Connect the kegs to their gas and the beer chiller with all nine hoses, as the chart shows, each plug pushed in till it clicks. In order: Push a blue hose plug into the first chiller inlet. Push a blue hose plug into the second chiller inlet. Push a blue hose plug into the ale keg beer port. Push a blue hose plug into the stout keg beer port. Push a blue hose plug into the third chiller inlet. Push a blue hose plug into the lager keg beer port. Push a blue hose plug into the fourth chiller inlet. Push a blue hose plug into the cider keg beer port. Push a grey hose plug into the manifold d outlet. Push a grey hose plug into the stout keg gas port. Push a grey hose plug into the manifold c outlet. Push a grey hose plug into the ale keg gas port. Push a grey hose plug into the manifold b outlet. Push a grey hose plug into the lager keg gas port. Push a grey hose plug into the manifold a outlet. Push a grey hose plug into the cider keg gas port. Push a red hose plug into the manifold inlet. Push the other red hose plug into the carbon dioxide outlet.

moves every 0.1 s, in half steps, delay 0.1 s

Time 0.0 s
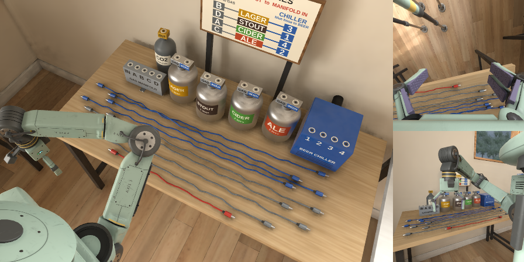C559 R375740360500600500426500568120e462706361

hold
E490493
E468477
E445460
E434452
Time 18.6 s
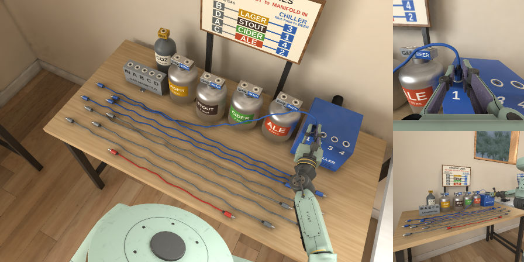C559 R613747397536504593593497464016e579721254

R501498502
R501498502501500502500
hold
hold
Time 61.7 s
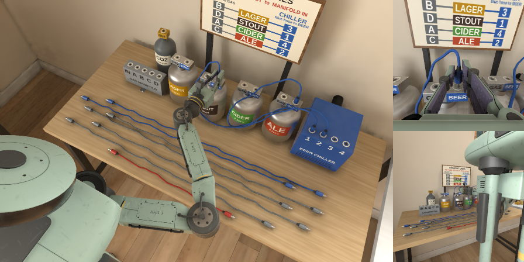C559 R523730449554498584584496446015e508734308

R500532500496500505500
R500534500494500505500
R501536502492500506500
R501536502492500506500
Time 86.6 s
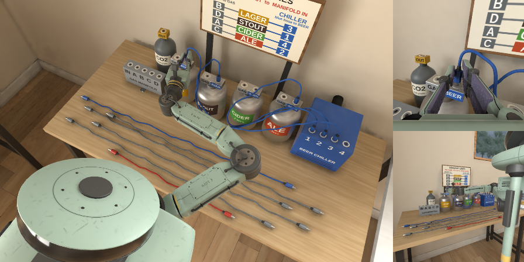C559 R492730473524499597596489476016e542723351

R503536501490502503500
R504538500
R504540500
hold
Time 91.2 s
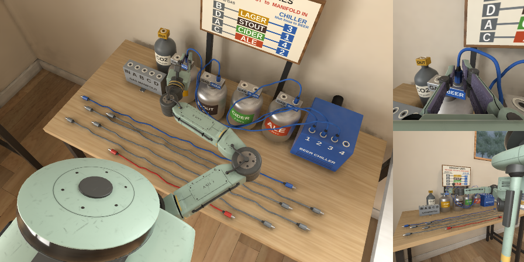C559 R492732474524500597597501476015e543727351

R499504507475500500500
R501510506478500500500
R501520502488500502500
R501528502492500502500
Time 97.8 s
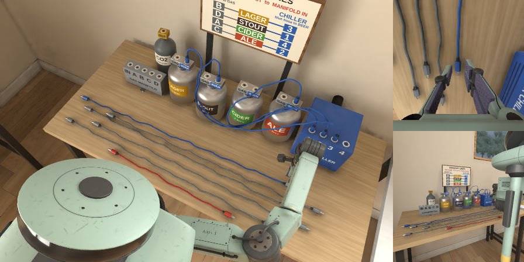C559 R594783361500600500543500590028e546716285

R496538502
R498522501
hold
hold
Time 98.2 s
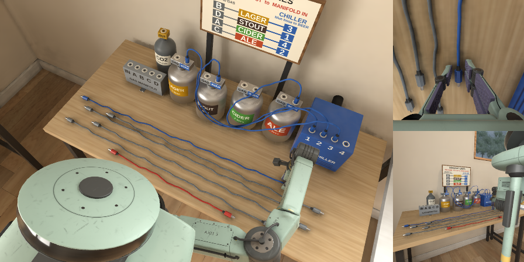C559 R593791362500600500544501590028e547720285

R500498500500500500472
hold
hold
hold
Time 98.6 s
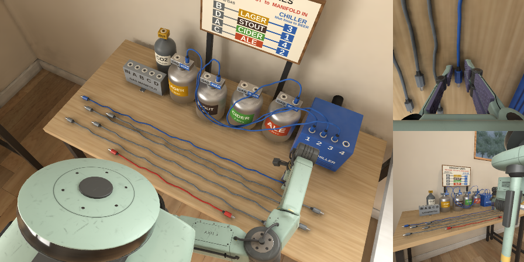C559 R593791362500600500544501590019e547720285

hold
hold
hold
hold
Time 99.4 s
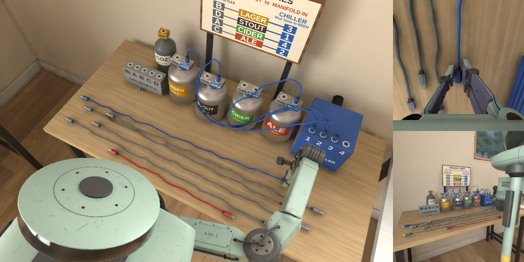C559 R594786362491599507547498588016e547721284

R523414501544528540500
R531416499547532538500
R538424498547536534500
R547426500548542531500
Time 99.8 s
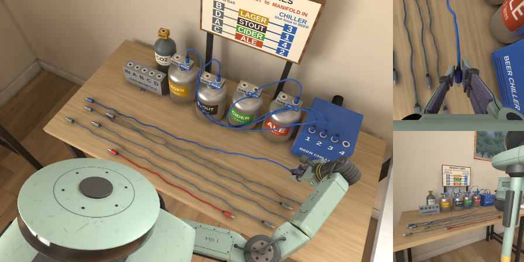C559 R599766362467584543567488573016e547728281

R554432503545544526500
R560434507544548524500
R566440510540552520500
R573444514536556517500e487520466
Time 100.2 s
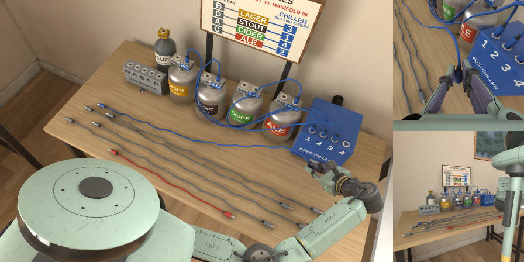C559 R609754362471563572586484548016e547733278

R576450521534560514500e484518461
R580458528531560511500e485516467
R580464537532562510500e486522469
R577474543535560506500e489530474
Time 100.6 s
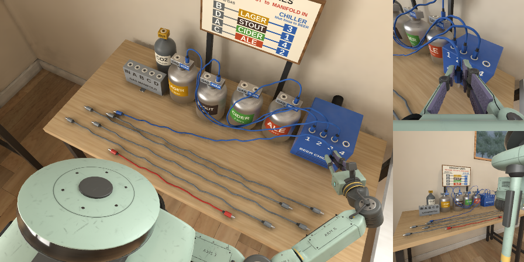C559 R624743366499541591599488506016e545737272

R567482551539552505500e495542487
R557490553541544501500e504548503
R545496555535532498500e506552515
R533502550527522495500e512548527
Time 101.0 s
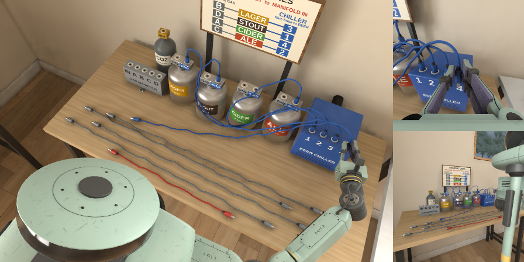C559 R639739376532518593595496468016e544744271

R519502535516512496500e509530522
Re501512506
hold
hold
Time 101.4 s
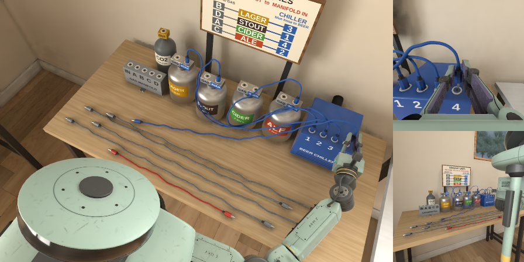C559 R643739383542505591591498458016e546750274

hold
hold
hold
R498506501505500497500
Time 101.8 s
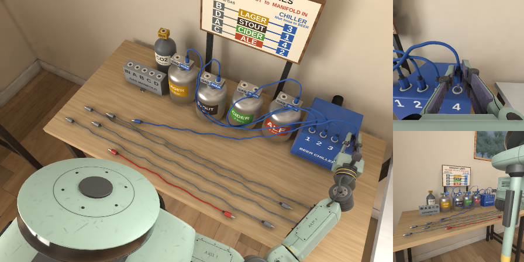C559 R643740383542505591591498458016e546750274

R496512500509500495500
R497514499
R500510500
R500514500
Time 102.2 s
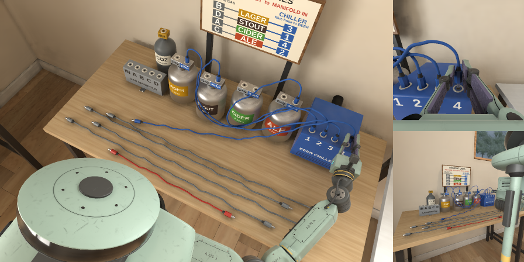C559 R643742383542501591591498458016e545756274

R500520500
R500528500499500503500
R500534500496500505500
R500538500493500504500
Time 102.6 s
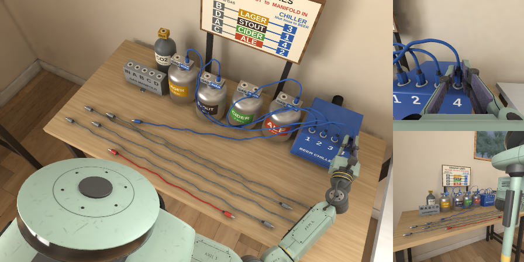C559 R643744383542500591591498458016e545758275

R500536500493500504500
R500538500491500505500
R500532500
hold
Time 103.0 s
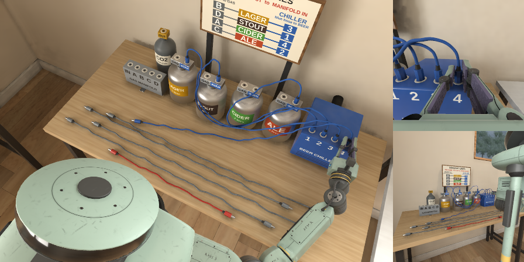C559 R643747383542501591591498458016e545760275

R500530500494498505500
R500522500496498505500
R500514500497498504500
R500506500499498503500
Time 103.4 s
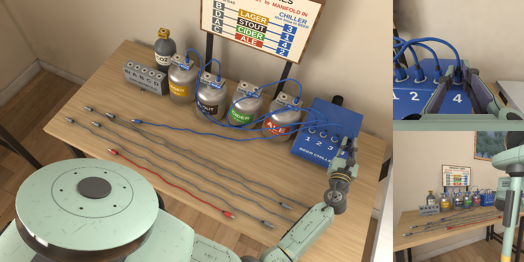C559 R643747383542501591591498458016e545760275

R500500500500500500500
R500498500500500500500
hold
hold
hold
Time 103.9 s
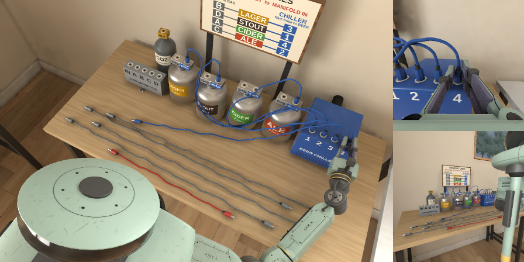C559 R643747383542501591591498458016e545760275

R500498500500500500512
hold
hold
R500502500
R496502497501502502500
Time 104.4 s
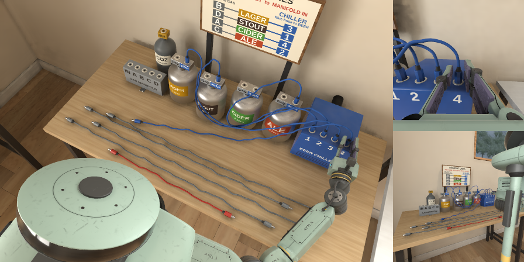C559 R643746383542501591591498458028e545760275

R480496479501514506500
R458490463504530512500
R432486457516542517500
R412488465530546523500e451366424
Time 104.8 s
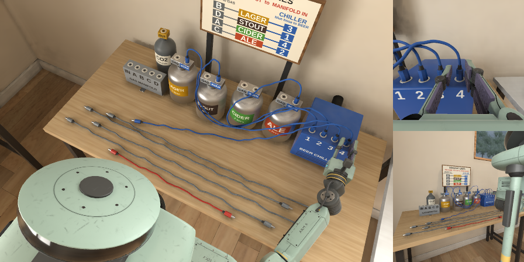C559 R637745378554501584584504446028e538746260

R404492476538546525500e460378458
R400494487537544528500e476404488
R390492501533542532500e490418512
R383492514528538535500e504432529
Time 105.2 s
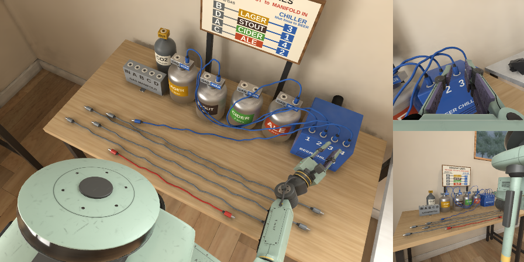C559 R616743373579495562559535427028e532725255

R381498527520532537500e515440546
R376502538513528538500e528456562
R374504548508522541500e543492568
R373508555504516543500e547498581
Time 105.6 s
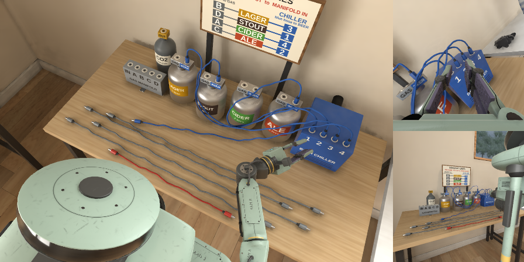C559 R595743377589508545534554423028e534716262

R376510556500512543500e546490591
R373510560499506541500e539482599
R373512560498500539500e533486598
R373512560498496539500e528490601
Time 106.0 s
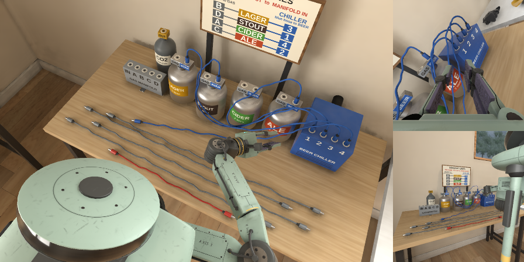C559 R569745387587533536509561422028e543715279

R369512560497492538500e524494602
R368512558497488538500e517498602
R367512556496486536500e512496600
R369512555495484534500e501484597
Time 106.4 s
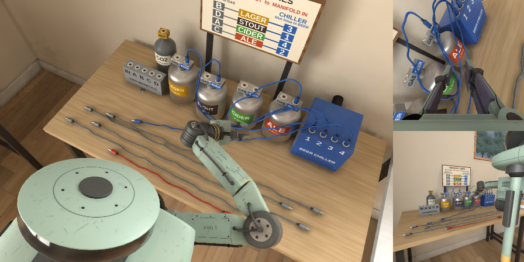C559 R543748398574555539497560420028e548713299

R364514555494484532500e497484601
R364514555494484532500e492492606
R363514554494484532500e490502609
R366512550492484531500e482502609
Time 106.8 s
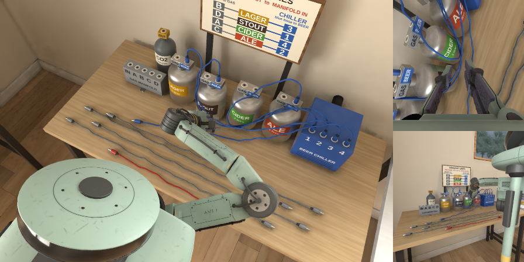C559 R516751408556571542492556417028e547710319

R363514549491484530500e473502611
R368516549490486528500e464506612
R365518548487488527500e458508613
R367518547486490525500e449508610
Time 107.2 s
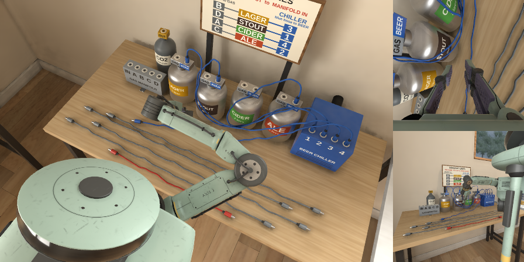C559 R489754417537583542490548413028e541710342

R367520547483490524500e441512608
R371524547483492523500e436516601
R371530547479494525500e427526602
R376536547476496524500e423532595
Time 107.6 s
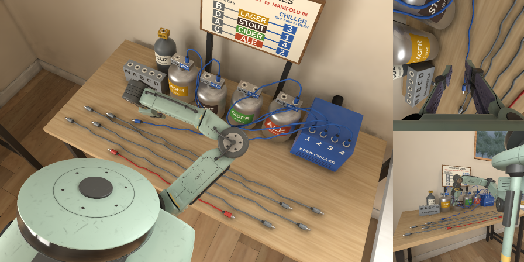C559 R462759427520592533488535407028e529712365

R385546544474500523500e423540586
R403552539470502520500e428548574
R433554528471502518500e447552555
R461552516473502514500e465546536
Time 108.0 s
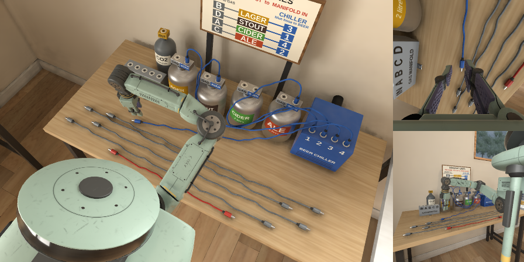C559 R436769436505599511484511402028e510722385

R483534507484502508500
R495514503493502504500
hold
hold
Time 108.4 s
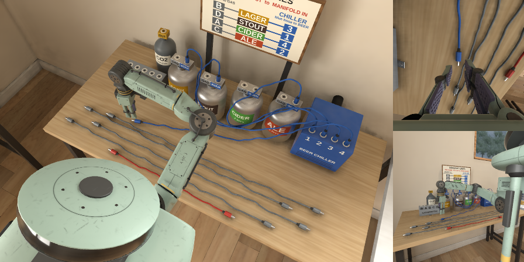C559 R433775437500600500482500402028e507725388

R519518497502502499500
R535534493502506499500
R536548495501508502500
R523554497501506502500
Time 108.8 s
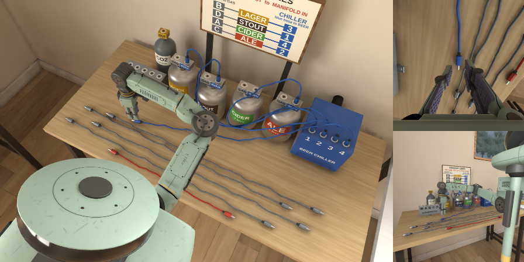C559 R437779436500600501480501402028e512729385

R512554498e513522495
R506542499
R502532499
R500522500
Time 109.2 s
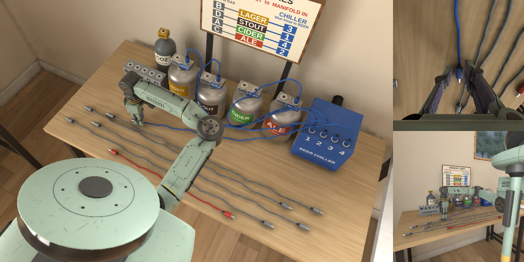C559 R440788436500600501478501402028e514732385

R500512500
hold
hold
R500500500500500500472
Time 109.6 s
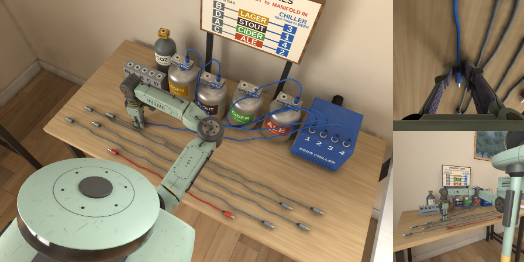C559 R440791436500600501478501402028e515734385

hold
hold
hold
hold
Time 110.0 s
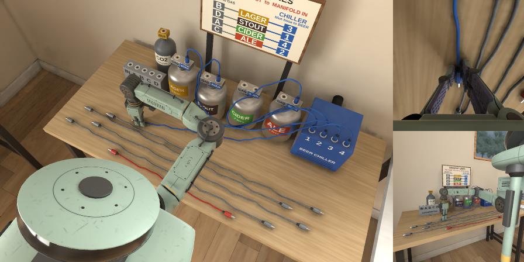C559 R440791436500600501478501402016e515734385

hold
hold
hold
R506468499511488494500
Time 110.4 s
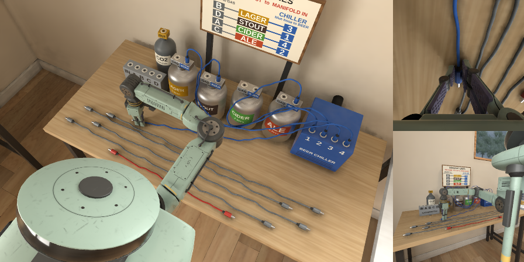C559 R440791436500600501478501402016e515734385

R517436498523476488500
R539412493533468481500e530430462
R561406491535466477500e543422444
R580406485535466472500
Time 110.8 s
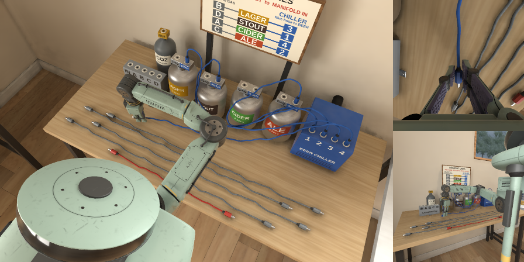C559 R443781435506599515493516402016e518726381

R594412480533470472500
R602420476530474471500
R607426476529476469500e561460396
R612430473527480465500
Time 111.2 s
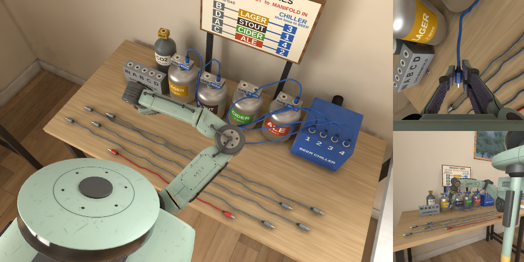C559 R462762432518589542519538410016e531714364

R616432471524484465500
R619434469522486464500
R617440470522488464500e539494376
R620442471521492462500e531498373
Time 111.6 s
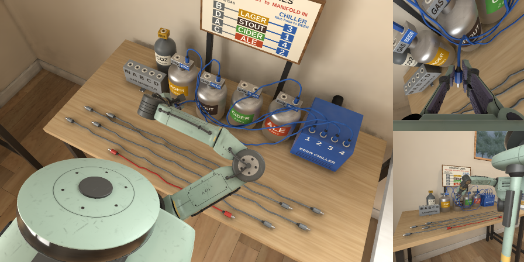C559 R486748426531574560542546422016e542710340

R624442473520494460500e523506373
R622446479517494459500e516516381
R628450485517494455500e510522386
R630454497516492453500e505526398
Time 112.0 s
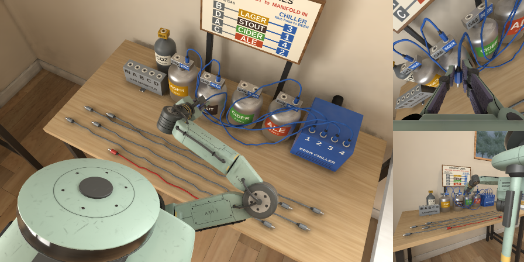C559 R510736421544554571558543431016e548711314

R628462512514492454500e503532415
R626470529512488451500e502536436
R617478542510484450500e505540457
R607482550508480451500e506542472
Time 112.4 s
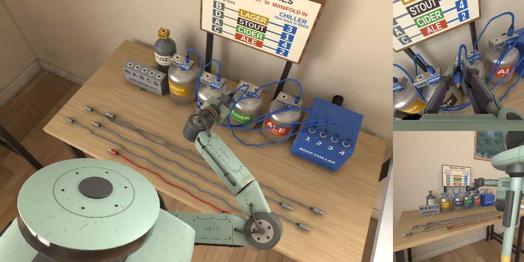C559 R537728423554530579574527439016e549717296

R596488554507480453500e509544486
R578496554506482463500
R554502551505486475500
R528502533502492487500
